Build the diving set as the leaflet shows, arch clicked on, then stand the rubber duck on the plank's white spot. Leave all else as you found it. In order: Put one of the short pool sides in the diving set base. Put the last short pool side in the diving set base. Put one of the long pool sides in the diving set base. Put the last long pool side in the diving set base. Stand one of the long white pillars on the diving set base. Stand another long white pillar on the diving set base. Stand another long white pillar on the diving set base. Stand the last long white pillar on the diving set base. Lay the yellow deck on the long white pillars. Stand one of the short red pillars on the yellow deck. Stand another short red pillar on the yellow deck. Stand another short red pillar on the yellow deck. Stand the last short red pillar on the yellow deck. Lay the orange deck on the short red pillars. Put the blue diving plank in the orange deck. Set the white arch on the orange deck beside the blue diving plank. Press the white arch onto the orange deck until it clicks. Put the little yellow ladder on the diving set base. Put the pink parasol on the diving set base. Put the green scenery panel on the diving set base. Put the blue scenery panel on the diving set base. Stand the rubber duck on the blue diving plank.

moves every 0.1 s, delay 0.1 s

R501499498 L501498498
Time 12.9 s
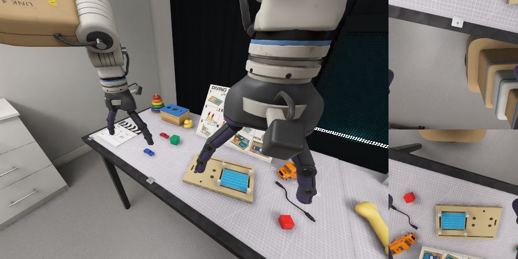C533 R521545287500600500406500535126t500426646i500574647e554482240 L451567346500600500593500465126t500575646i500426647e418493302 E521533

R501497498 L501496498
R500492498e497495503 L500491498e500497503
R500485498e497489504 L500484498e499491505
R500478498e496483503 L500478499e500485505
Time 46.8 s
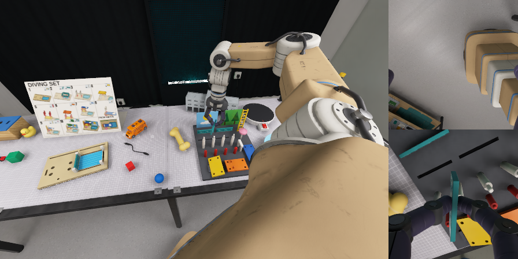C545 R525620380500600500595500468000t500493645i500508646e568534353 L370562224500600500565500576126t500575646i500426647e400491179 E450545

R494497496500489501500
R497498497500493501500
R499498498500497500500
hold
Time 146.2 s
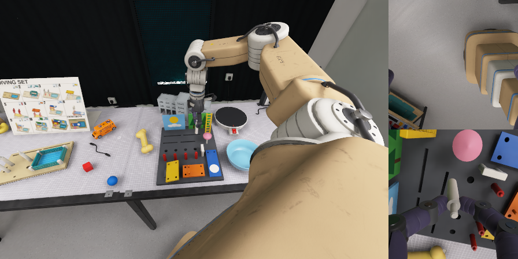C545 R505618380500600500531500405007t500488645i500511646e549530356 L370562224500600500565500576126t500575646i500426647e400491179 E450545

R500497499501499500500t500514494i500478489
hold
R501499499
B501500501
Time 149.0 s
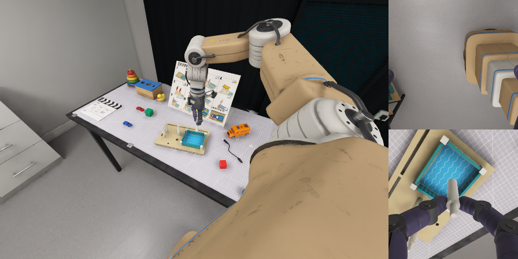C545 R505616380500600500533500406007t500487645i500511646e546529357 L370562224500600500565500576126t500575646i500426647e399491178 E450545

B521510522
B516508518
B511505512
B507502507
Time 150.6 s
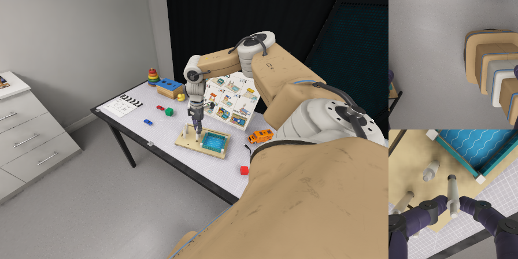C545 R505632380502600499532498405007t500488645i500511646e545536357 L370562224500600500565500576126t500575646i500426647e400491179 E450545

R500505498t500519490i500472484
R500502499t500514494i500478490
hold
hold
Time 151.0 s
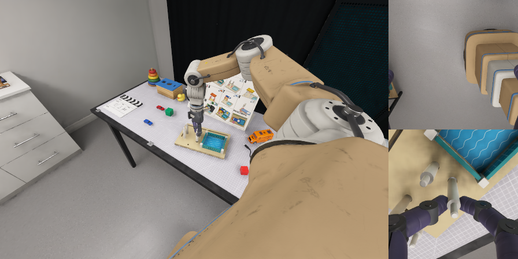C545 R505635381502600499532499405007t500488645i500512646e544538357 L370562224500600500565500576126t500575646i500426647e400491179 E450545

hold
hold
R500499498500500499500
hold
R500500499
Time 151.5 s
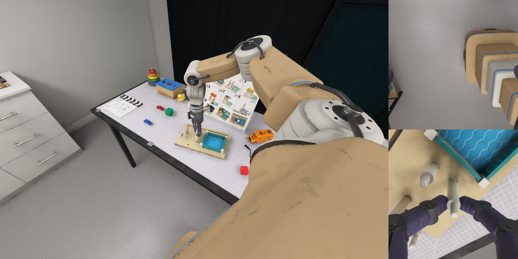C545 R505635381502600499532499405007t500488645i500512646e544538357 L370562224500600500565500576126t500575646i500426647e400491179 E450545

R501500499499500500500
R501501499
R501502499
R500503499
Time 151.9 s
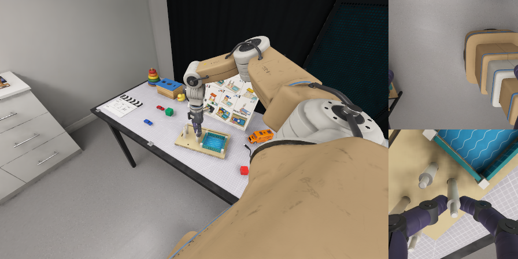C545 R505636380503600498532497405007t500488645i500512646e543539357 L370562224500600500565500576126t500575646i500426647e400491179 E450545

R500503499
R500503499
R501503498
R501503498
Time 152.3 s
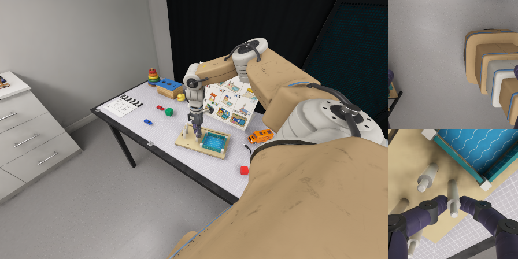C545 R505638381503600498532497405007t500488645i500512646e543540357 L370562224500600500565500576126t500575646i500426647e400491179 E450545

R501502499
Rt500516492i500475487
Rt500519490i500471484
Rt500522487i500467480
Rt500525485i500463476
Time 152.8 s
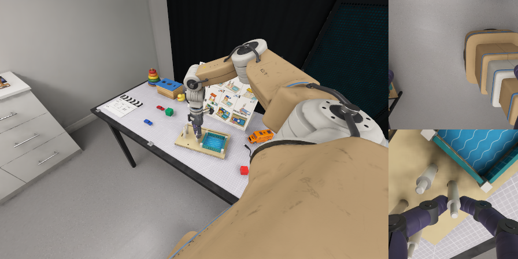C545 R505639381502600498532497405007t500488645i500512646e542540357 L370562224500600500565500576126t500575646i500426647e400491179 E450545

R501498499t500526484i500461474
Rt500526485
hold
hold
Rt500516492i500474487
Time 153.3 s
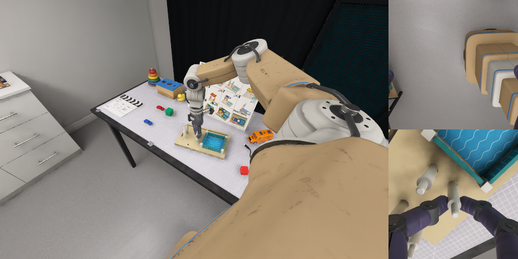C545 R505639381503600498532497405006t500489644i500512646e543540357 L370562224500600500565500576126t500575646i500426647e400491179 E450545

R500499499t500503499i500495499
Rt500498500i500501500
Rt500497500i500503500
Rt500496499i500504499
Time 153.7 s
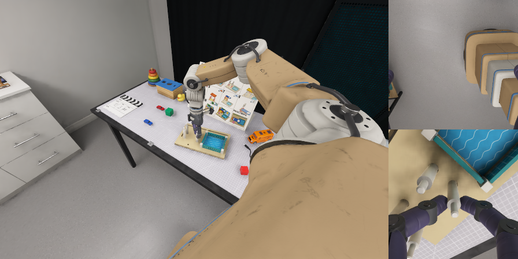C545 R505639381503600498532497405010t500487645i500513647e542540357 L370562224500600500565500576126t500575646i500426647e400491179 E450545

Rt500497500
Ri500504500
Rt500498501
R500494498t500498501
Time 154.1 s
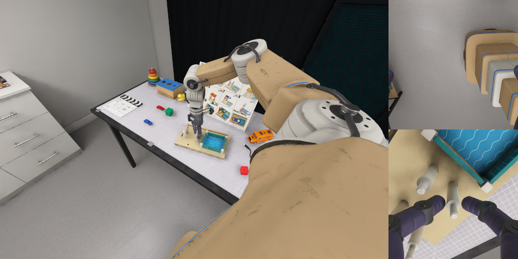C545 R505639381503600498532497405018t500483645i500517646e542540357 L370562224500600500565500576126t500575646i500426647e400491179 E450545

R500483498t500498501
R500471497
R501461493501501499500
R503462484501503497500t500490500i500510500
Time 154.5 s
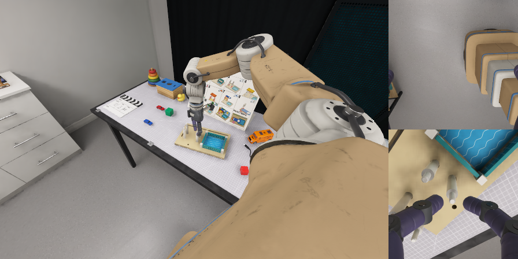C545 R505631380502600499532498405021t500481646i500518646e544537357 L370562224500600500565500576126t500575646i500426647e400491179 E450545

R505475469501506495500t500478500i500522500e504486499
R507492457501508493500t500468500i500532500e497490499
R509504451501510491500t500469500i500532500e490495500
R508509450502510491500i500522500e480495499
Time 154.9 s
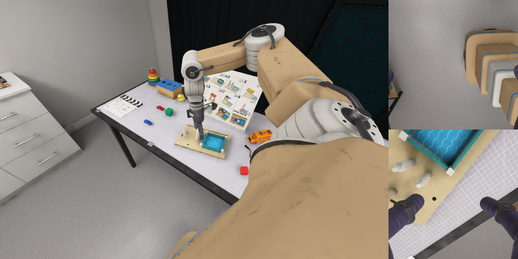C545 R507623367510600501523499403072t500454647i500543647e548531357 L370562224500600500565500576126t500575646i500426647e400491179 E450545

R508510450502510491500e475499499
R508509453501510492500e475502499
R508509456501509493500
R507508463501507494500
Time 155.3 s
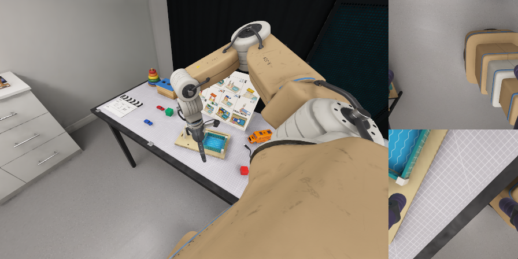C545 R511628347522598502508500400102t500440646i500559647e540530356 L370562224500600500565500576126t500575646i500426647e400491179 E450545

R504505474500505496500e480501497
R503502485499503498500e487495497
R502500493
hold
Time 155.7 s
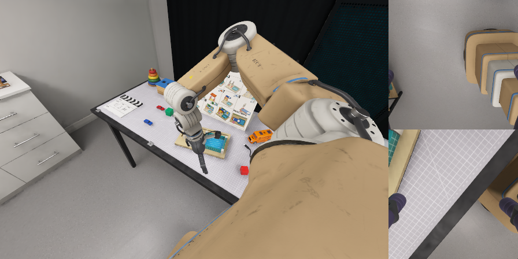C545 R512630338527596501502501400102t500440646i500559647e532531355 L370562224500600500565500576126t500575646i500426647e400491179 E450545

hold
hold
hold
hold
B496499495
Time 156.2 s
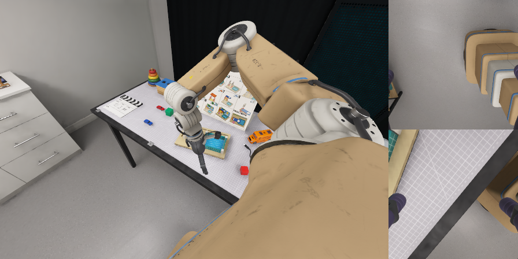C545 R512630337527596500502500400102t500440646i500559647e532530355 L370562224500600500565500576126t500575646i500426647e400491179 E450545

R501499499 B489496484
B479493471
B470490459
B462487448
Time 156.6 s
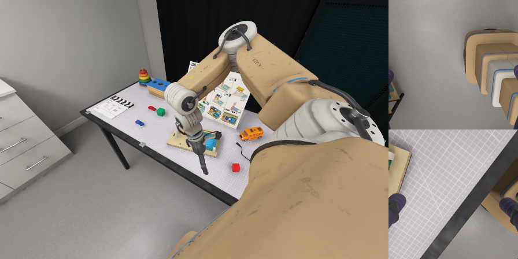C545 R513630337527596500502500400102t500440646i500559647e530530356 L371562224500600500565500576126t500575646i500426647e401491177 E450545

B455485437
B450485430
B445484425
B443483423
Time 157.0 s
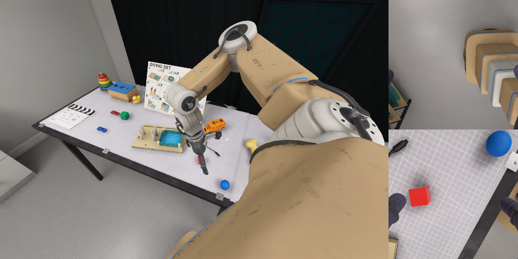C545 R513630337527596500502500400102t500440646i500559647e526530356 L370562224500600500565500576126t500575646i500426647e399491176 E450545

B444483423
B445483425
B450485431
B454486437
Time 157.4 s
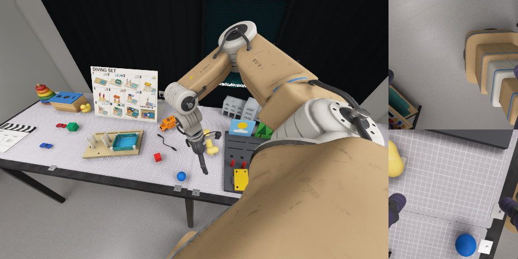C545 R512630337526596500502500400102t500440646i500559647e531530355 L370561224500600500565500576126t500575646i500426647e400491179 E450545

B460487445
B469490458
B478493470
B488496483
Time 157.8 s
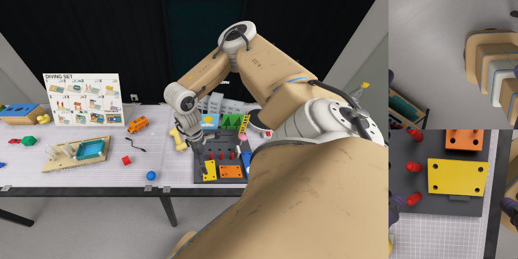C545 R512630338526596500502500400102t500440646i500559647e528531356 L370562224500600500565500576126t500575646i500426647e398491179 E450545

hold
hold
hold
hold
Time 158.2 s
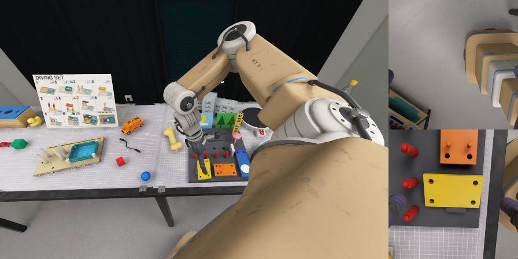C545 R512630338527596500502500400102t500440646i500559647e531531355 L370562225500600500565500576126t500575646i500426647e400491180 E450545

hold
hold
hold
R500508499
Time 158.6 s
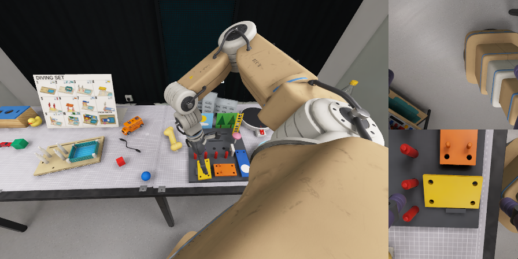C545 R512630337527596501502500400102t500440646i500559647e532530355 L370562224500600500565500576126t500575646i500426647e400491179 E450545

R499519499
R499528499
R499532499500500501500
R499528499
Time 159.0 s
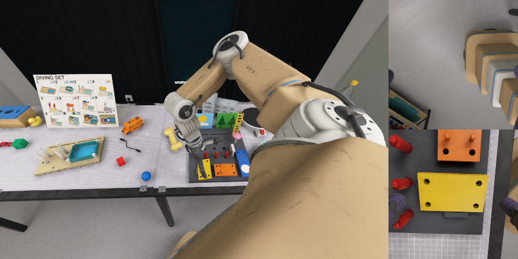C545 R512639337527596500502500400102t500440646i500559647e529536355 L370562224500600500565500576126t500575646i500426647e400491179 E450545

R500521499
R500515499e498514499
R501510500e503514500
R501505500e502509500
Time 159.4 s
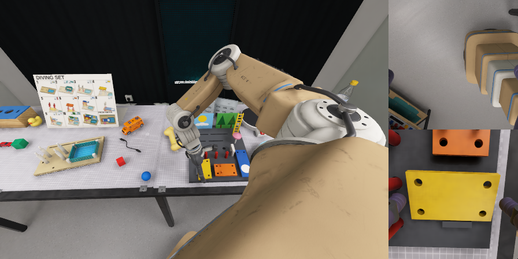C545 R512648337527596500502500400102t500440646i500559647e527543355 L370562224500600500565500576126t500575646i500426647e400491179 E450545

hold
hold
Rt500508500i500496500
hold
Rt500506500i500496500
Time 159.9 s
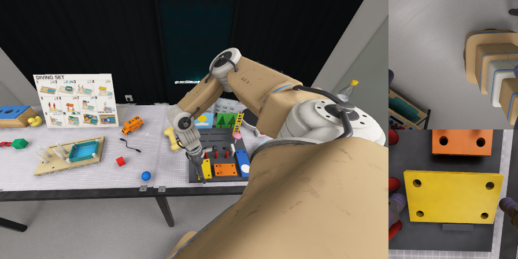C545 R512649337526596500502500400100t500442646i500558647e528545355 L370562224500600500565500576126t500575646i500426647e400491179 E450545

Rt500497500i500499500
Rt500511500i500478500
Rt500527498i500457495
Rt500539494i500444487
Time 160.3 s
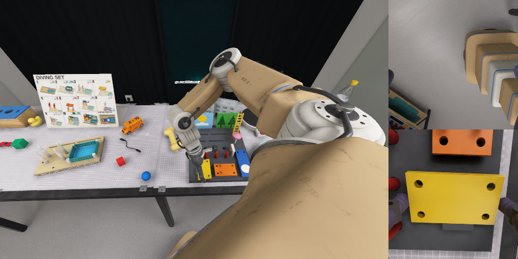C545 R512649337526596500502500400092t500445646i500554647e528545355 L370562224500600500565500576126t500575646i500426647e400491179 E450545

hold
Rt500541492i500443484
Rt500540493i500444485
Rt500536495i500449489
Rt500530497i500456492
Rt500525498i500463495
Rt500521499i500468497
Rt500518500i500472498
Rt500517500i500473499
Rt500519499i500471498
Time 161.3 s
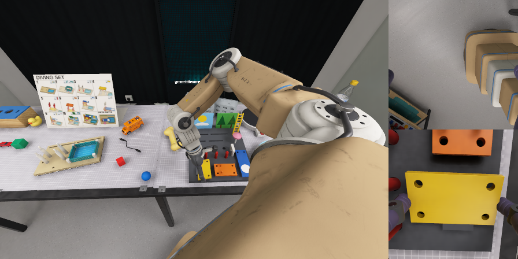C545 R512649337526596500502500400090t500447646i500553647e528545355 L370562224500600500565500576126t500575646i500426647e400491179 E450545

Rt500525498i500464496
Rt500529498i500459494
R501493499t500530497i500457493
R501483500
R500470502500498500500
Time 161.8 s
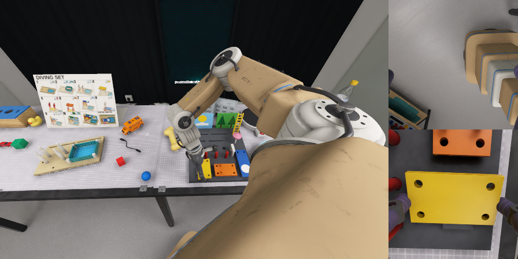C545 R512647337526597500502500400089t500447646i500553647e528545355 L370562224500600500565500576126t500575646i500426647e400491179 E450545

R500458505499495501500t500529497i500458493
R498460511499491502500t500528497i500459494
R496474517498486502500t500526498i500461495
R495486521497482502500t500525498i500463495
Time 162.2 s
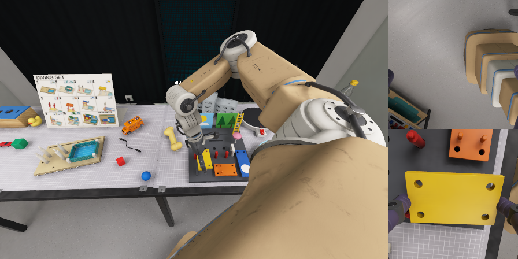C545 R511633341523597502512499401089t500447646i500553647e533535356 L370562224500600500565500576126t500575646i500426647e400491179 E450545

R495492522497481503500t500524498i500465496
R495493522498481504500t500523499
R494493523498481504500i500466497e507492500
R494493522498482503500i500467497
